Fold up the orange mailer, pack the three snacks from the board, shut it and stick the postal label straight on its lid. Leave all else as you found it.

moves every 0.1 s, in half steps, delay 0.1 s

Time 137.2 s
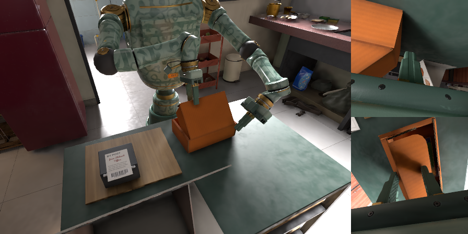C538 R516606411512595470464532588044e439563413 L556629393433569472539501408000e586580480

R498504500498500500505 L463522510
R496516502496498498500 L489508519
R494530504492494495500 L495504512
R492536503486494493497
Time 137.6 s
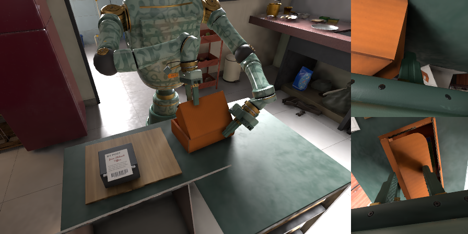C538 R516607412512594469464533587049e438564413 L546634393434569472539501408000e582584480

R494536500481496491496 L500502502
R496534500477498489500
R498534502475500490500
R496532504475500490500
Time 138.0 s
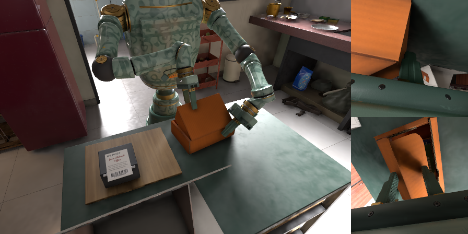C538 R514614412519589459463546581046e434571415 L546635393434569472540501408000e583584480

R496534506477500489500
R498532506492500495500
R498530504510500503507
R498524502533500516500
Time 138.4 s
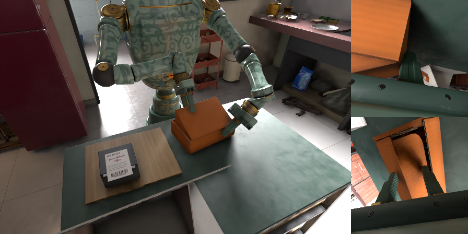C538 R514621414525581447466558574046e432578418 L546635393434570472540501408000e583585481

R498520502552502525500
R498514506558502528500
R497510510556500524505
R495508514545500519500
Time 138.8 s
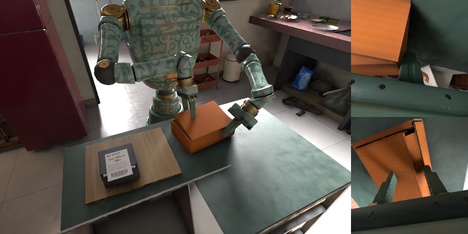C538 R513625415511596475460528588053e436574416 L546635393434570472540501408000e583585481

R493508516533500514500
R493510516523500511500
R493512514516500507500
R495514508510500505500
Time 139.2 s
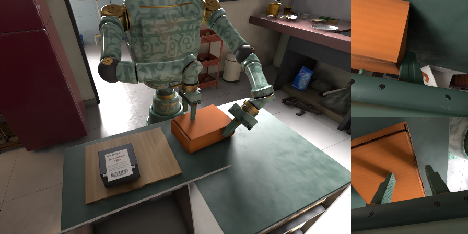C538 R512626417501600499458501591058e440572416 L546635393434570472540501408000e583585481

R496512504
R498508502
R498504502502500500500
hold
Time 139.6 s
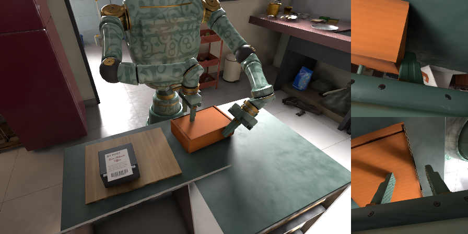C538 R512628418498600505458495591059e440573416 L546635393434570472540501408000e583585481

hold
hold
R486464499496500496482 L524478498500500498500
R467424492489500489500e447468481 L550458499500500496500
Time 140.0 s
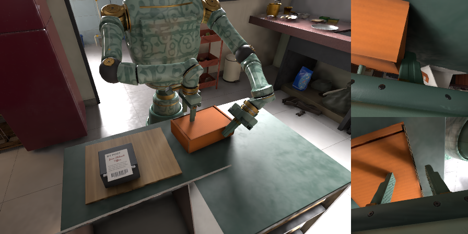C538 R512628419498600505458495591058e440573416 L546635393434570472540501408000e583585481

R445408482480500477500 L557446516501498488500
R428418479476500469500 L550448535505498480500
R430426472480504467500 L547448545504498474500
R444434470490512469490 L547450549504500474500
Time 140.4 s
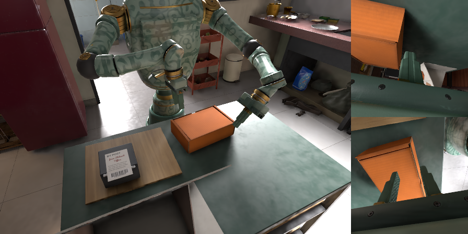C538 R500611415516598491459515590041e423567414 L558624398442577472541498409000e592580485

R479450461515528477500 L549452549506500474500
R511464453537542484500 L545448547506498476500
R531470450549550485500 L529442540505498480500
R533472450551552485500 L508436536503500484500
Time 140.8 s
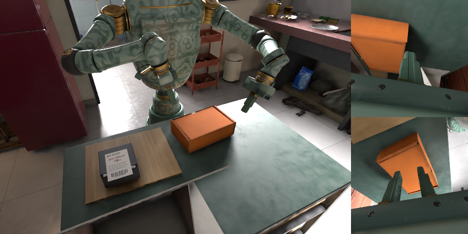C538 R497601406530595500483506598031e409564416 L567613408458587474542493410000e603572492

R533470450551552485500 L490430533503500488500
R533468450551550485500 L482426531503500490500
R535470450551550485500 L480424527503500490500
R535468448551550485500 L480426527503500492500
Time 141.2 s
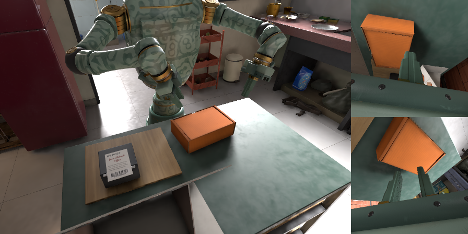C538 R504595396544587522518468593031e414562414 L565599414466591475542491410000e608563495

R535468446551552485500 L478424528503500492500
R535468446551552485500 L480426527503500492500
R535468446551550485500 L483442523502500494500
R534466444551550485500 L489460517502500496500
